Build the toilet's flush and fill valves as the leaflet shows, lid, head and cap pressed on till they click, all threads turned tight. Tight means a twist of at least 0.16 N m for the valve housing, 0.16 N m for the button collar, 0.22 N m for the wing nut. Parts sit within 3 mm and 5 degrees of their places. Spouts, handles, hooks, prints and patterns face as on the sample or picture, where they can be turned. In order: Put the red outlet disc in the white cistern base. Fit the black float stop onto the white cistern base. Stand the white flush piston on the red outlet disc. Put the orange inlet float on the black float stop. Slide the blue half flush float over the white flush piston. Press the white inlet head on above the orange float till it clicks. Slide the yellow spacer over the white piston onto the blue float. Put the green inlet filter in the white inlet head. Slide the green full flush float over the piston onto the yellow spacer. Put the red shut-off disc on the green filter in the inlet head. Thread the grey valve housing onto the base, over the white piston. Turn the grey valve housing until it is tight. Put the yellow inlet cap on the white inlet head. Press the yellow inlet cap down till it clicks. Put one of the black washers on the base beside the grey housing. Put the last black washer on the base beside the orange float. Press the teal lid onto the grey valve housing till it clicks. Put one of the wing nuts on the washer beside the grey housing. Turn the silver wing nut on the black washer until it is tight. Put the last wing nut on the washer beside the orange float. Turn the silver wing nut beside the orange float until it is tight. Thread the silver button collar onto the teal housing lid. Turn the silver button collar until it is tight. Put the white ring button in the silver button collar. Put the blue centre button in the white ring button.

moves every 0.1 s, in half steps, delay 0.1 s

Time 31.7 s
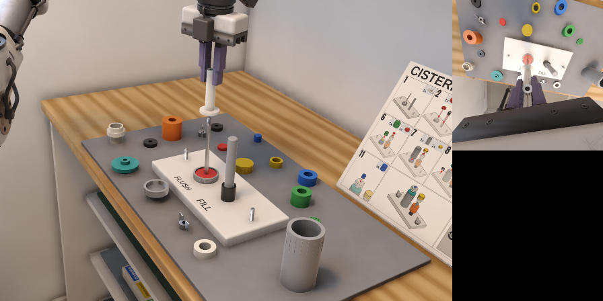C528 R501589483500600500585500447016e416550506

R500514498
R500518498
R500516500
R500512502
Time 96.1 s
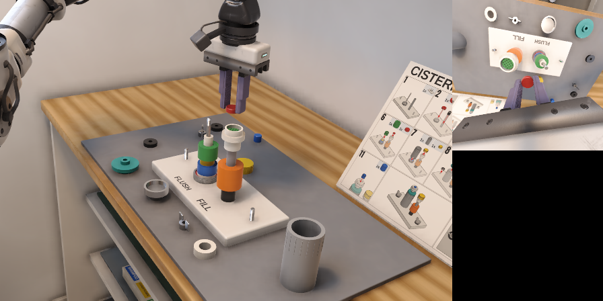C528 R512598474500600500414500551024e428550505

R504490445500474500500e528508500
R504502459500480500500e525516502
R503510477498488500500e512508500
R500512490498494500500e504502499
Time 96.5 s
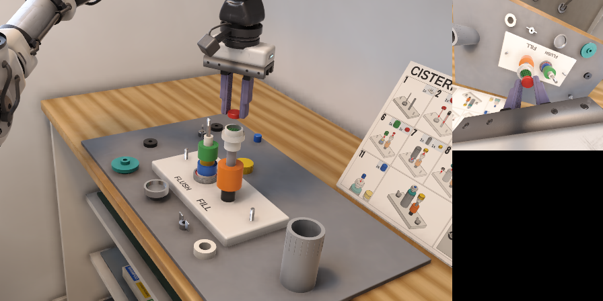C528 R513598466500600500408500538024e432551505

Re500502500
R500504500
hold
hold
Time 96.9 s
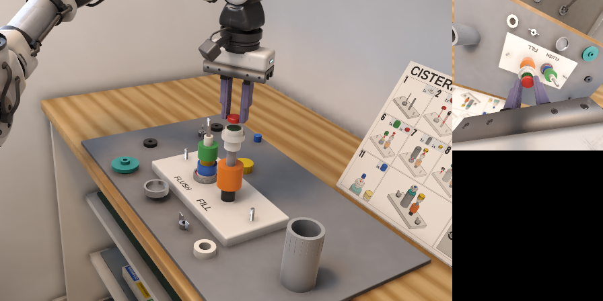C528 R513599465500600500407500537024e432551505

hold
R500506498
R500512498
R500516498
R502516500
R502514500
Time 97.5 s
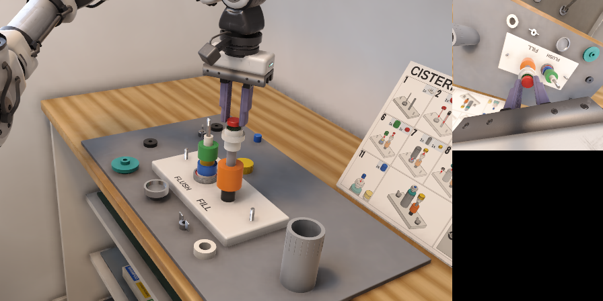C528 R513601465500600500407500537024e432552506

R500510500
hold
hold
hold
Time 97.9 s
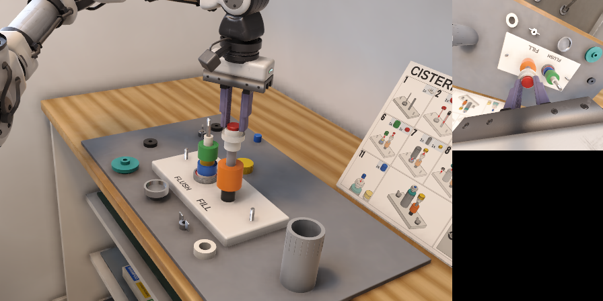C528 R513603465500600500407501537024e432553506

hold
hold
R500500500500500500513
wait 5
R502494498
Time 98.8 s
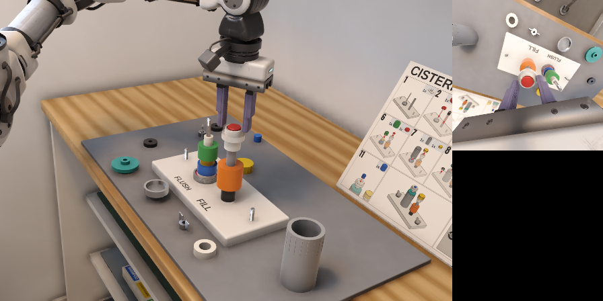C528 R513603465500600500407501537037e432553506

R501484496
R511478480500498500540
R528478455500494500540
R546488428500492500540
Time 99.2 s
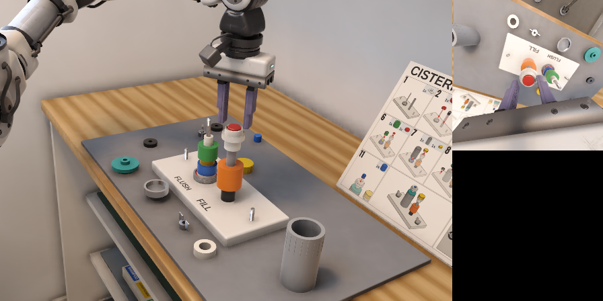C528 R514600462500600500407501537037e436550504

R555498411500490500540e592502470
R558510404500490500536e603522470
R558518404500490500500e601520462
R558524404500490500500e592506452
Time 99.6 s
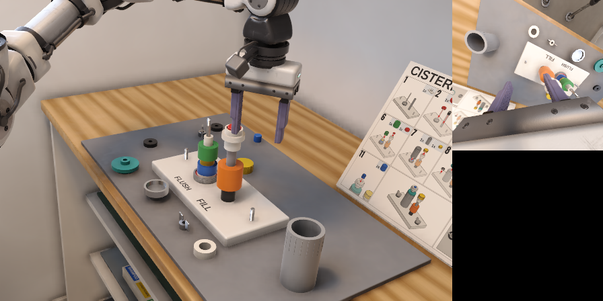C528 R525600445500600500405500530077e456551497

R556528404500490500500e585504447
R555534409500492498500e581510445
R550540417500492498500
R542544431500494498500
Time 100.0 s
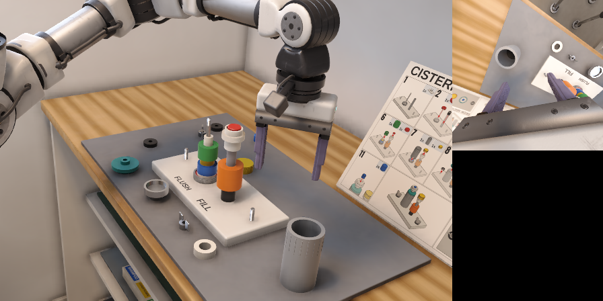C528 R537606426500600500403500524078e472553486

R531544451500494500500
R517538469
R508526487
R503514495
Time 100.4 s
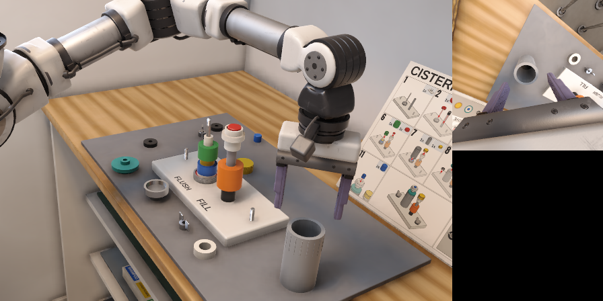C528 R542615417500600500402500521078e479556480

hold
hold
hold
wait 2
R498512500
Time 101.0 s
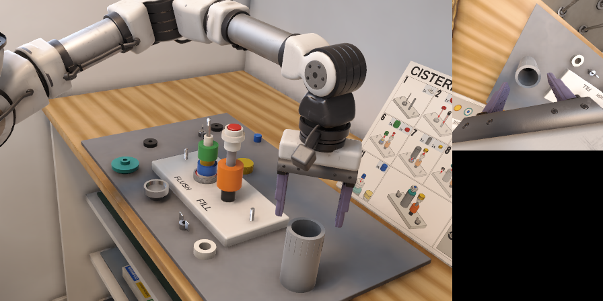C528 R542616416500600500402500521078e479556480

R498524500
R498538500
R500542500
R500536500
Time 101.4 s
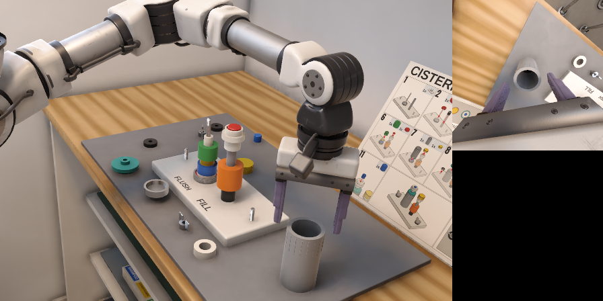C528 R542621416500600500402500521078e479559481

R500524500
R500510500
hold
hold
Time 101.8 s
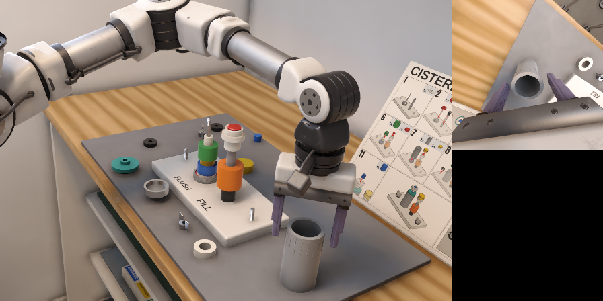C528 R542625416500600500402500521078e480561481

R500500500500500500473
hold
hold
hold
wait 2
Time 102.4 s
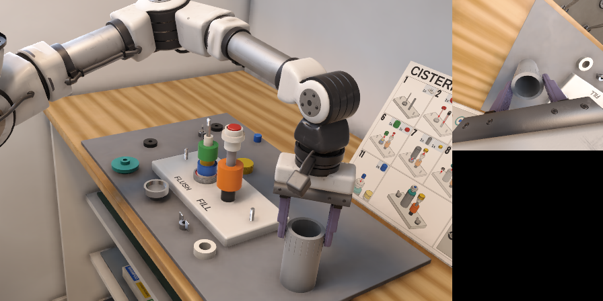C528 R542625416500600500402500521056e480561481

hold
R500500500500500500494
R500494500
R500482500
R498460502500498500500
R495434507500496500500
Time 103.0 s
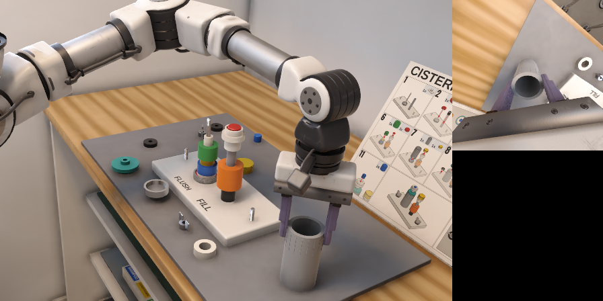C528 R542623416500600500402500521055e479559481

R489412518500492500500
R482400529500488500500
R474400544500480500500
R466406554500476500500e454476529
